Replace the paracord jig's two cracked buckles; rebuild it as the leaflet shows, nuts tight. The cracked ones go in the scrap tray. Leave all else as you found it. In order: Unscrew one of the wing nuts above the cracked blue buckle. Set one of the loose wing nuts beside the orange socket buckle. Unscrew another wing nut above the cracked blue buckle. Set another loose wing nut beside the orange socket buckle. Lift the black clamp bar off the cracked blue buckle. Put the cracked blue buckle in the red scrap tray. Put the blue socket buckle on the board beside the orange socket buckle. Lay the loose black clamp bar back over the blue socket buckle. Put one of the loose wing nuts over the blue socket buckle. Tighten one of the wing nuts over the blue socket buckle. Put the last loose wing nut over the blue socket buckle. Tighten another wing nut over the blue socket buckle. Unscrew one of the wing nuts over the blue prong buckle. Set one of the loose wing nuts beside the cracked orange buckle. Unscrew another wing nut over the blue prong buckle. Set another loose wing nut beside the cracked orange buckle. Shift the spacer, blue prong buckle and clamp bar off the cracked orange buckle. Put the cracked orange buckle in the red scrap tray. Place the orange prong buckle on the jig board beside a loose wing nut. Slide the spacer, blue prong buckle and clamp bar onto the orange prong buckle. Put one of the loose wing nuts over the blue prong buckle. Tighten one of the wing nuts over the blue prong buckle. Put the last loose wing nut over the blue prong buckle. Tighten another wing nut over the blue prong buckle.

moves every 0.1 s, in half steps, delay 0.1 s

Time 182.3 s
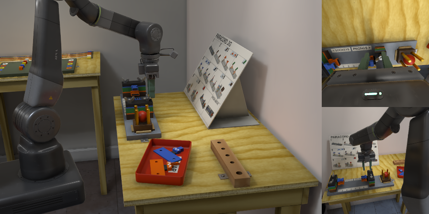C521 R486618593500600500515500401036e416512554

R458498514
R476500533
R495500535
R507500527
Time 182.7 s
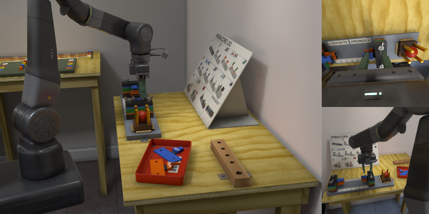C521 R478618594500600499515499401037e411511552

R509500515
hold
hold
R500488500
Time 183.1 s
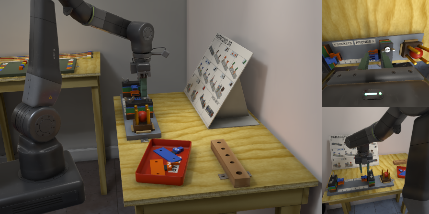C521 R479618598500600499515500401036e413512555

R501478498500496500500
R502480490500474500500
R506488483500450500500
R509494480500432500500
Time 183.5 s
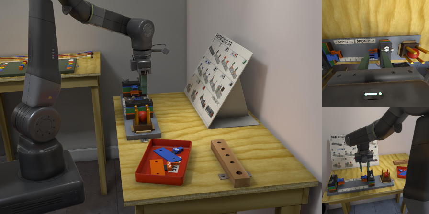C521 R479615597500600500523500403036e412511553

R512496479500422500500
R511498476500418500500
R510502478501420498500
R509506480501428498500
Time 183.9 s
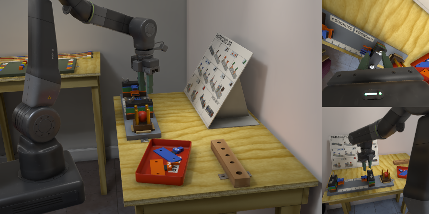C521 R482614593500600500572500431036e412511552

R508508482500440500500
R503518488500464500500
R500528496
R498524499
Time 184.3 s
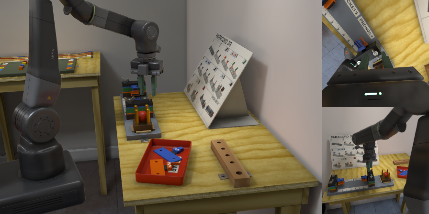C521 R484616589500600500595500468036e413511552

R500516500500500500464
hold
hold
hold
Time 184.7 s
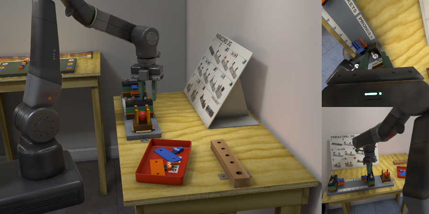C521 R484620589500600500595500468036e415512553

hold
hold
hold
hold
R498500499500538500500
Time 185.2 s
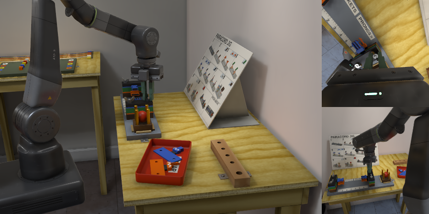C521 R484620589500600500595500468014e415512553

R498500499500576500500
R498500499500588500500
R498500499500588500500
R498500499500588500500
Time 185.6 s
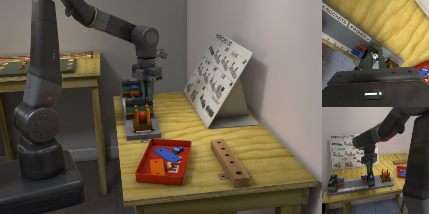C521 R484620589500600500571500430014e415512553

R498500499499590502500
R498500499499590502500
R498500499500590500500
R498500499500590500500
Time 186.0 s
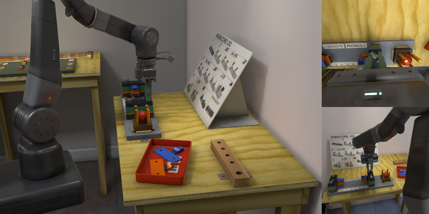C521 R484620589500600500512500401014e415512553

R498500499500586500500
R498500499502556501500
hold
hold
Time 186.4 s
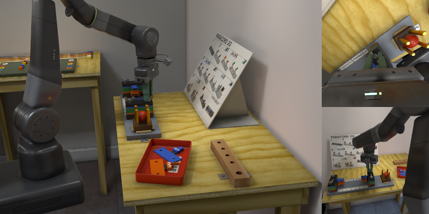C521 R484620589500600500459500409015e415512553

R498500499500506500511
hold
hold
hold
hold
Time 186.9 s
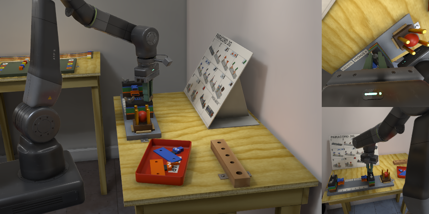C521 R484620589500600500458500409015e415512553

hold
R500496500
R500482500
R498464499500500500540
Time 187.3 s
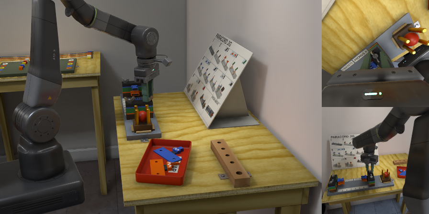C521 R484620589500600500456500410026e414511553

R498436499500490500540
R496412498500478500533
R492400494500468500500
R486404492500458500500
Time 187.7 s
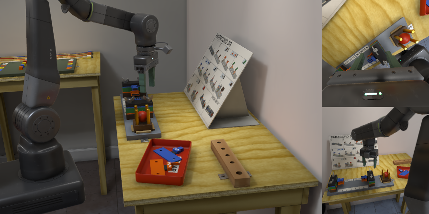C521 R483607589500600500464500407066e409510549

R477432487500452500500
R471462482499452502500
R469484481499456502500
R472496485500464500500
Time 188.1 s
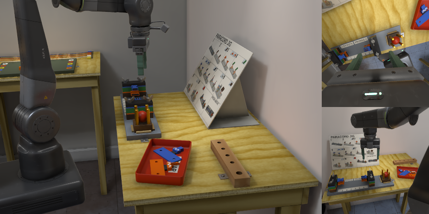C521 R479592586500600500498500400079e401509542

R483500490500480500500
hold
R498502499
hold
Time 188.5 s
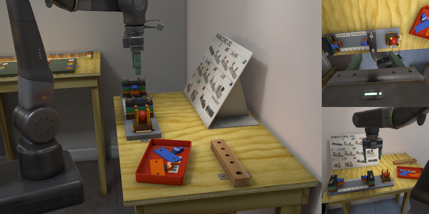C521 R475591584500600500515500401079e398509539

R500500500
hold
hold
hold
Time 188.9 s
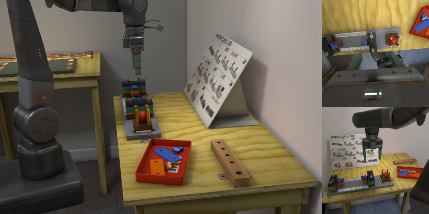C521 R475591584500600500514500401079e398509539

hold
hold
hold
hold
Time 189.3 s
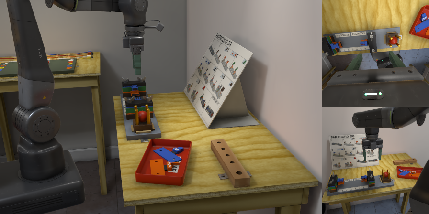C521 R475591584500600500514500401079e398509539

done
